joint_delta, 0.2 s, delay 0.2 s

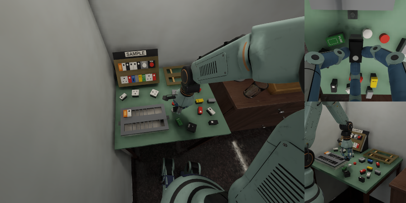R joints -17 11 124 -5 36 35, 345 113 103, 0 0 -100, 97 -24 -1, 20, tips 0 -18 146, 17 10 146, -14 8 146. Torso joints 215. Base. Camera 41 219 666, 49 7 -87, 13 -99 0

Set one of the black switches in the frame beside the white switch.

R331563411476546237485t500513494i485491491m516491491 B500500500
